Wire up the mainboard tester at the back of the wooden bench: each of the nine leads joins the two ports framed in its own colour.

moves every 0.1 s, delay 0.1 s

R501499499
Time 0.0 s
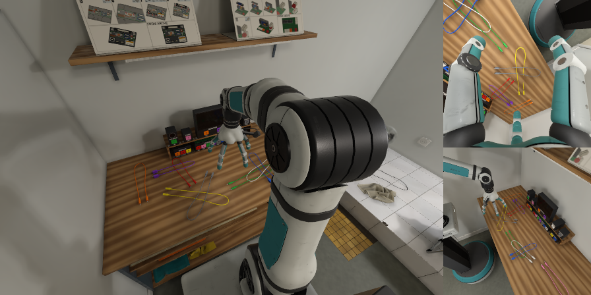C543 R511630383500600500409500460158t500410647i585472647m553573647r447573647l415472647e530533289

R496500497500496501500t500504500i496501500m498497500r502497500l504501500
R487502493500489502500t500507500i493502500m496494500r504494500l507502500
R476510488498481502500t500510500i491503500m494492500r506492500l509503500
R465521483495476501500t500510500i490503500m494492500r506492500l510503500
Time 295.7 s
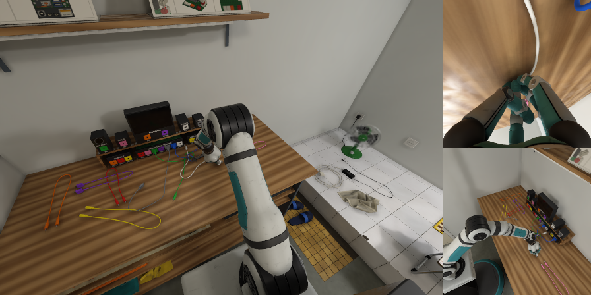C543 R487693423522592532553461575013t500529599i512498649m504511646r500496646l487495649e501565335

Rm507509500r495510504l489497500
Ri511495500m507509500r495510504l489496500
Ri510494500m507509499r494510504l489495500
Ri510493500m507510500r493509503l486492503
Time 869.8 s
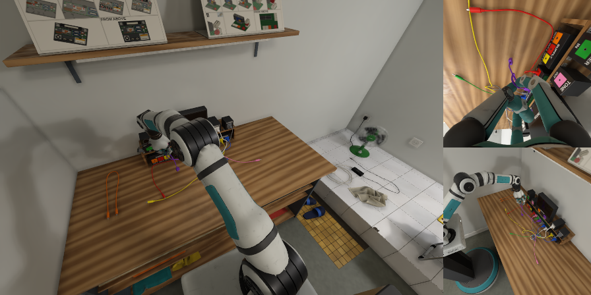C543 R426664422505598520522479595052t500528600i508499646m521530646r478530647l492499646e486569336

R487503498
R484506498
R487508499
R494509498
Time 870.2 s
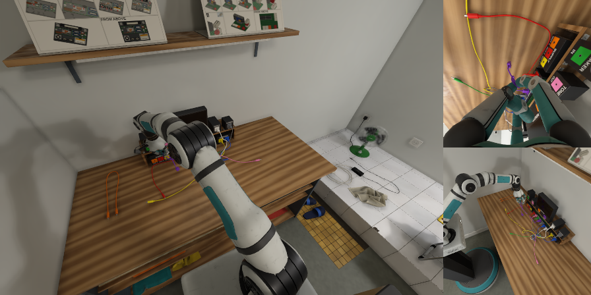C543 R421666421505598520522479595052t500528600i508499646m521530646r478530647l492499646e483573336

R502508495
R510504490
R516502486
R520502484
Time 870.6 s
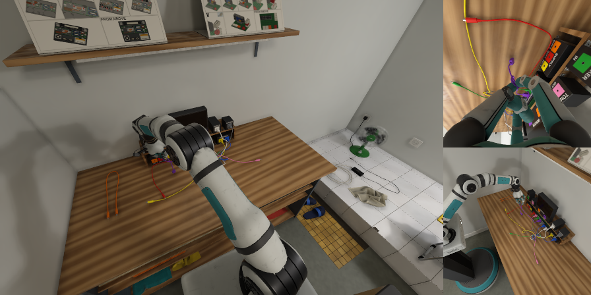C543 R420670419505598520522479595052t500528600i508499646m521530646r478530647l492499646e482573336

R523504482
R526507481
R528511480
R529515479
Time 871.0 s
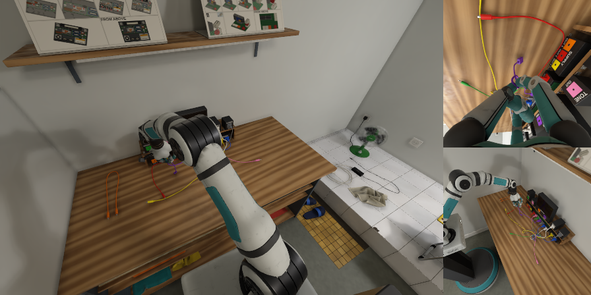C543 R428672413504598521522479595052t500528600i508499646m521530646r478530647l492499646e487564331

R529518480
R529522482
R528525484
R527527486
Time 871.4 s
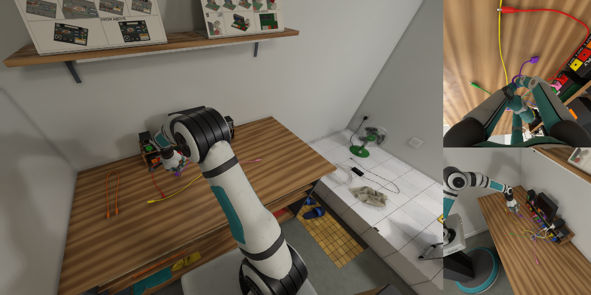C543 R441680404505598521522479595052t500528600i508499646m521530646r478530647l492499646e492558329

R525529488
R522530491
R518528494
R515525496
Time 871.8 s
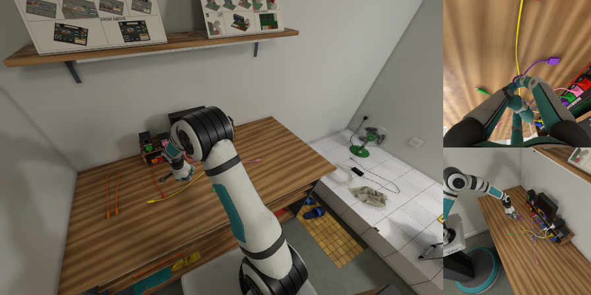C543 R452693399505598520522479595052t500528600i508499646m521530646r478530647l492499646e493559331

R512523497
R509519499
R506514500
R504507500
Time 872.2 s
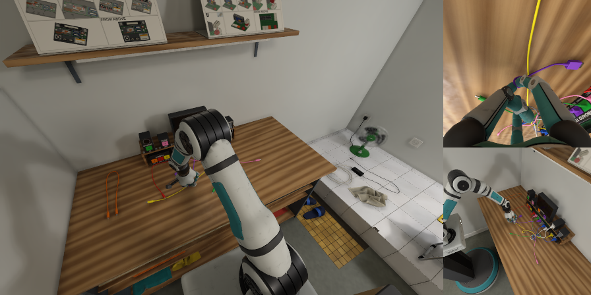C543 R457704398505598520522479595052t500528600i508499646m521530646r478530647l492499646e492563334

hold
hold
hold
hold
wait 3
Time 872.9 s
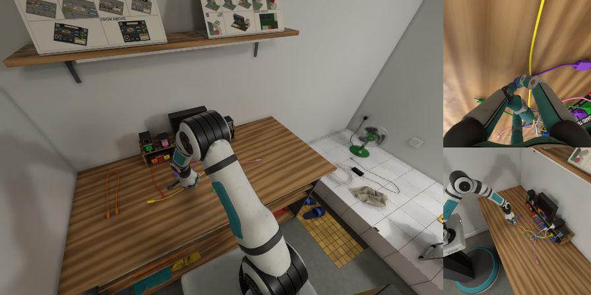C543 R457706398505598520522479595052t500528600i508499646m521530646r478530647l492499646e492564335

hold
Ri511495501l489495501
hold
Ri511496500l489495500
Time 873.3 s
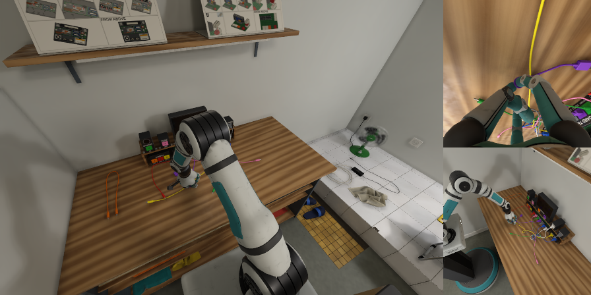C543 R457706398505598520522479595052t500528600i510497645m521530646r478530647l489497646e492564335

Ri513496501l487495501
Ri515495502l485495502
Ri517495502l483495502
Ri518494502l482494502
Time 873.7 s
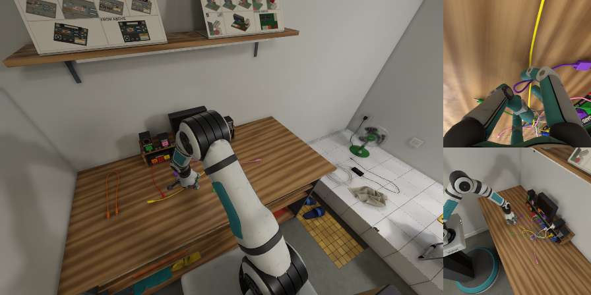C543 R457706398505598520522479595052t500528600i526491647m521530646r478530647l473491647e492564335

Ri518494501l482494501
Ri518494500l482494500
Ri518494499l482494499
Ri518494498l483494498
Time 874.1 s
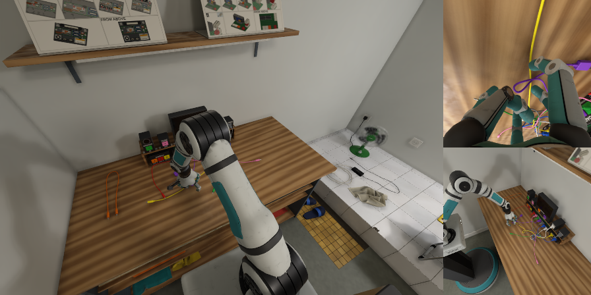C543 R457706398505598520522479595052t500528600i544486648m521530646r478530647l455485649e492564335

hold
Rl493498499
hold
hold
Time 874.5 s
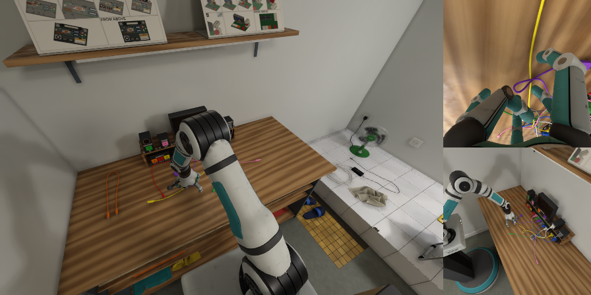C543 R457706398505598520522479595052t500528600i561480647m521530646r478530647l439480647e492564335

hold
hold
R500493500
R498487501500499500500
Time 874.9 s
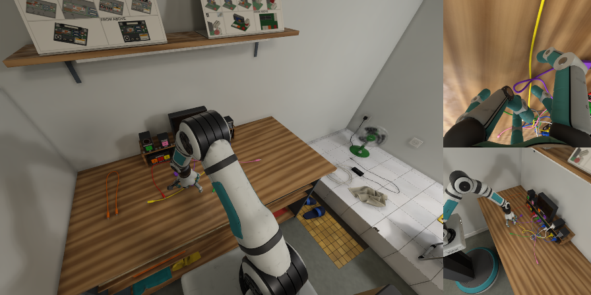C543 R457705398505598520522479595052t500528600i562480646m521530646r478530647l438480647e492564335

R497484500500494501500
R496484501500489501500
R491485508501484501500
R483486516502479502500
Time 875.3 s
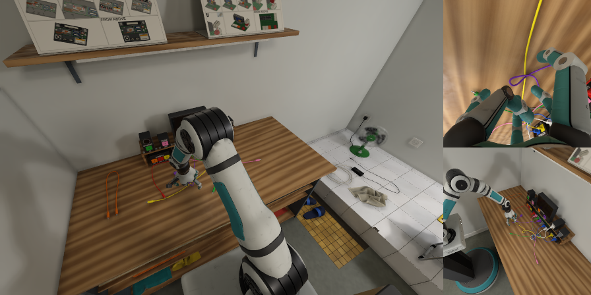C543 R456700399502598521514479597052t500528600i562480646m521530646r478530647l438480647e494561333

R478489522502477502500
R476492525503477502500
R474495527505478502500
R474497527505478502500
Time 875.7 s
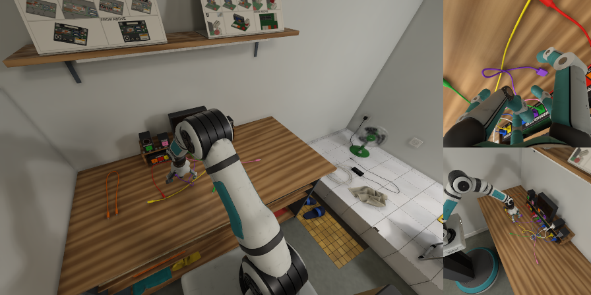C543 R444695409491597524480475595052t500528600i562480646m521530646r478530647l438480647e493562335

R475501526505477501500
R479505524506478500500
R486509517504483500500
R492509509502488500500
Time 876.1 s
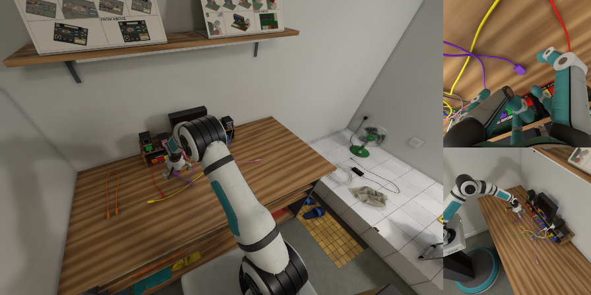C543 R435696419484595526454469583052t500528600i562480646m521530646r478530647l438480647e490570340

R498506503501494500500
hold
hold
hold
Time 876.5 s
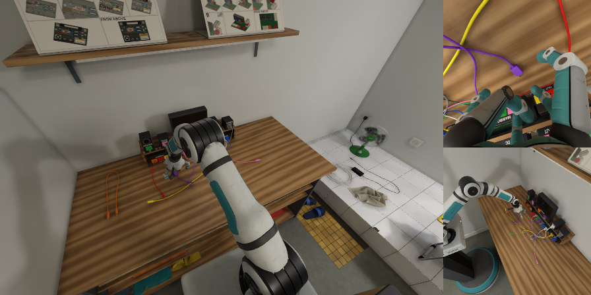C543 R432699421481595526445468577052t500528600i562480646m521530646r478530647l438480647e489573342

R501499500i512496500m499498500r501498500l488496500
Ri514496499l485495499
Ri526492493l474491493
Ri526492491l474492491
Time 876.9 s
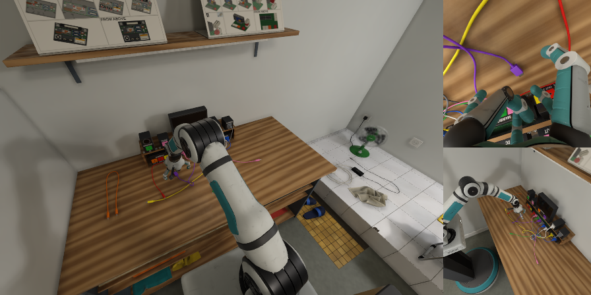C543 R432699422481595526445468577050t500528600i570477647m521529646r479529647l429477647e489573342

Ri523492490l476492489
Ri516494493l483494492
Ri512496494l487496493
Ri509497496l491497495
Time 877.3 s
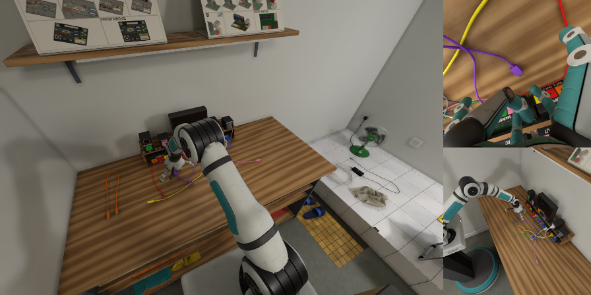C543 R432699422481595526445468577049t500528600i597468637m520528646r479528647l402468637e489573342

Ri508497495l492498495
Ri508498495l493498496
Ri506498496
hold
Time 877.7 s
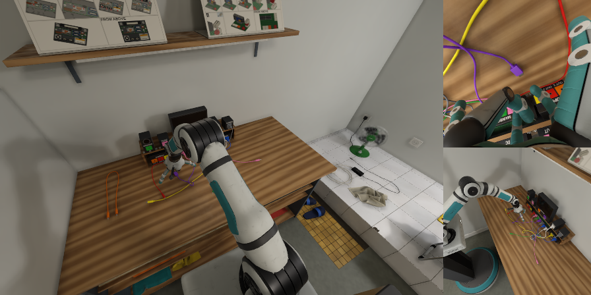C543 R432699422481595526445468577049t500528600i609465631m520528646r479528647l390465631e489573342

R501500499
R503508496
R505516493501500500500
R506521492
R505520493
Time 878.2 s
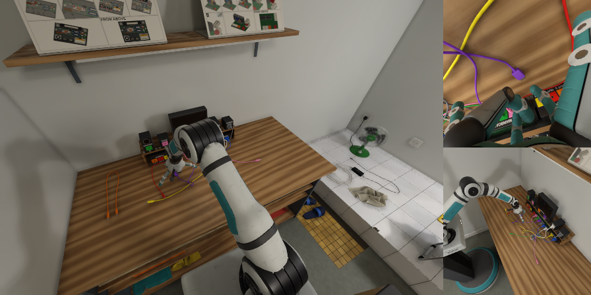C543 R433703420481595526445468577049t500528600i612464629m520528646r479528647l388464629e489575342

R504518496
R502516498
R501511499
R501507499
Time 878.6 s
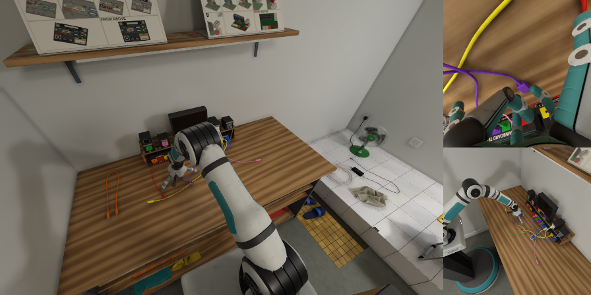C543 R434711418481595527445467577049t500528600i612464629m520528646r479528647l388464629e487578344

R501503500
R501502500
hold
hold
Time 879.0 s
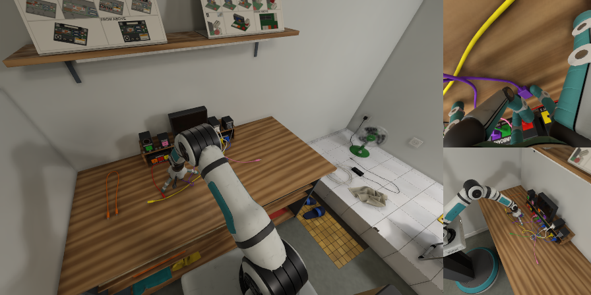C543 R434714418481595527445467577049t500528600i612464629m520528646r479528647l388464629e487580345

Rl502500501
hold
Ri499501501l503500502
hold
Rl501500501
Ri498501501m495493500r505493500l500499500
Ri498500501m492489500r508489500l499499499
Rr508489500
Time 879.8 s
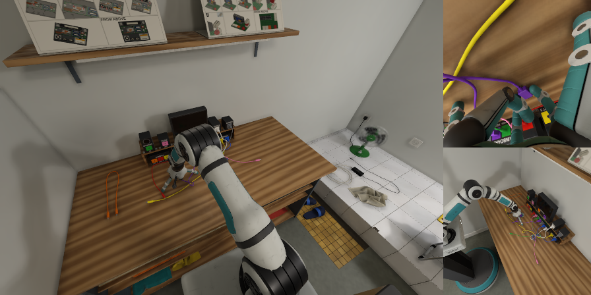C543 R434714418481595526445468577047t500528600i611464629m520527647r480527647l389464630e487580345

R502500500i500498499m493490499r508490499l499500499
Ri503498498m490489498r511488497
Ri505497496m487490497r513487495
Ri504499497m484490495
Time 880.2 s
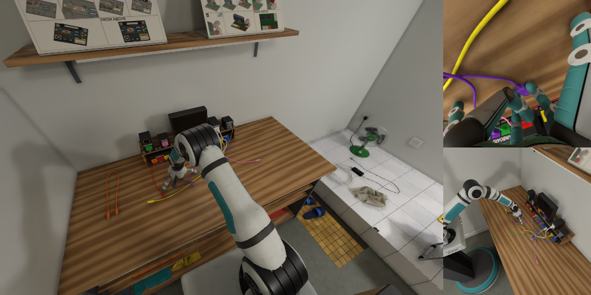C543 R434713419481594527445466577035t500528600i611463629m516517649r484518649l389464629e487580345

Ri500501500m480490491l499500500
Rm478492489
Rm478496490
Rm478500491l501500500
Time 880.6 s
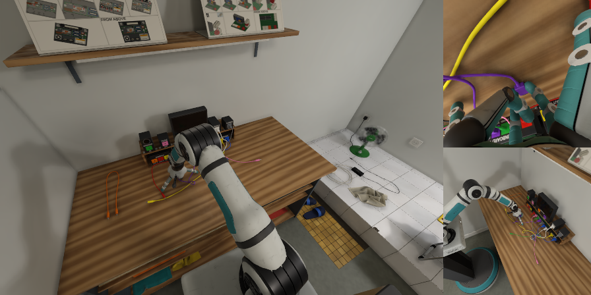C543 R433713419480594528445466576030t500528600i612463629m515515649r484512648l387463629e487580345

Rm480503492
R503504498499500500500m481504492
hold
Rm483494490r514497496
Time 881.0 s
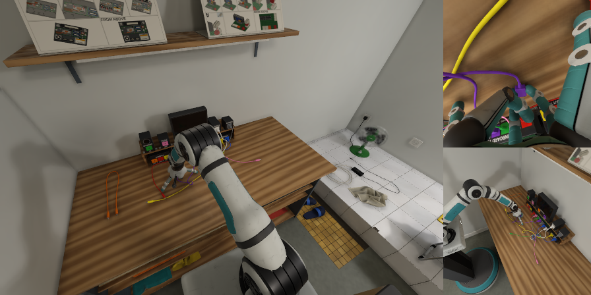C543 R432711415481594528446466577034t500528600i612464629m512522648r482511648l389464630e484578340

Rm484485489
Rm488480489
Rm488482490
R503503497m486488491
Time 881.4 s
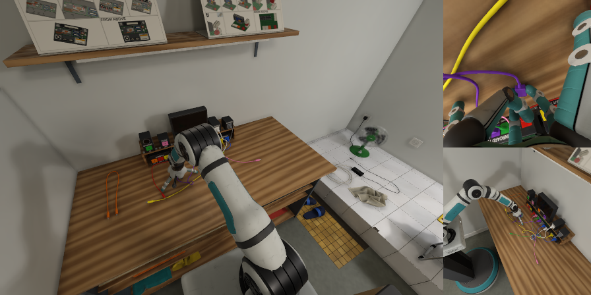C543 R434713419480594528445466576032t500528600i612464629m513518646r483511648l390464630e487580345

R503502497m484497494r514496495
Rm484500495r514494494
R503501498m484502496r515492493
R502500498r515491492
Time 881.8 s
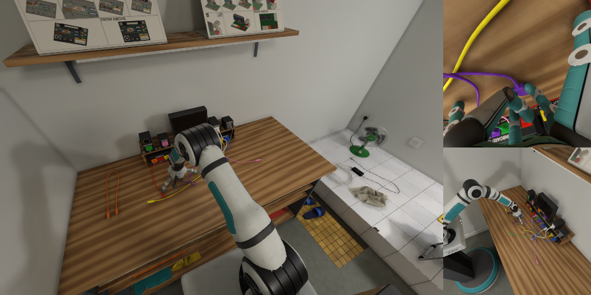C543 R434713419481594528445466576031t500528600i612464629m513517646r482511648l390464630e487579345

R502499499r516491492
R502498499r515496495
R501496500
R501494499501500501500
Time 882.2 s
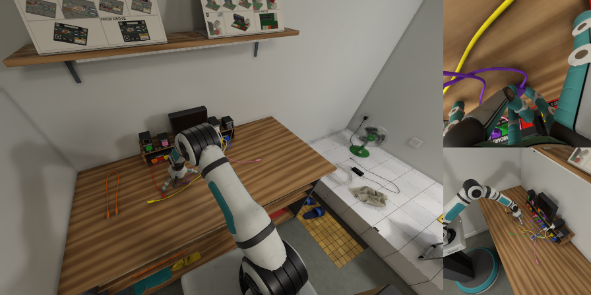C543 R434713418481594527445467577027t500528600i612464629m506526647r492497639l390464630e487579344

R501493499502500502500
R501491499503500502500
R501491500504500503500
R501490500506500504500
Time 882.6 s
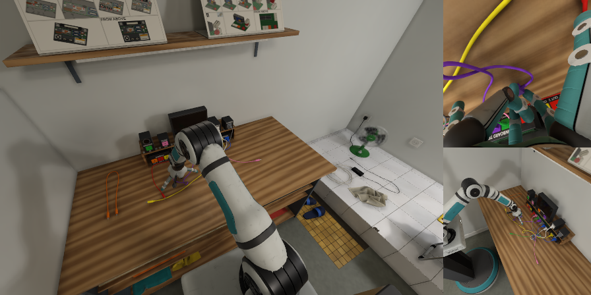C543 R434710418479593529446464576026t500528600i612464629m502528646r496495638l390464630e488577343

R501489500507500505500
R501489500507500505500
R501489500507500505500
R501490500506500505500
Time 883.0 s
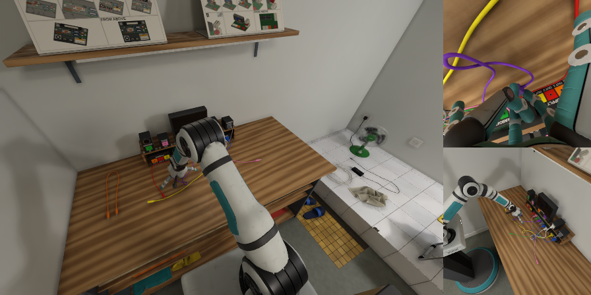C543 R434706419472588539449452571025t500528600i612464629m502528646r496495637l390464630e489573341

R501490500505500504500
R501492500504500503500
R501495499503500502500
hold
